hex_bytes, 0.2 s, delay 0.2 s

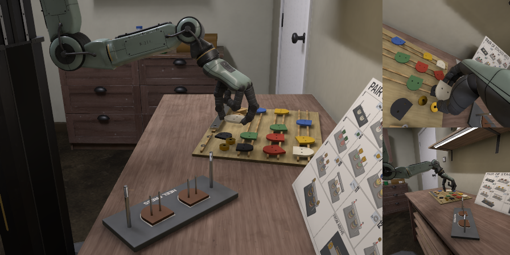R 114 341 994, 0 100 0, 87 0 -49, 51, tips 20 20 149, 30 90 150, 8 91 150, -13 51 67. Base. Camera 452, -1 35 94, 100 2 0

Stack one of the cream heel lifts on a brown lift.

5A385678B8078048ADAE9800800800800800800800800800800800800800800800
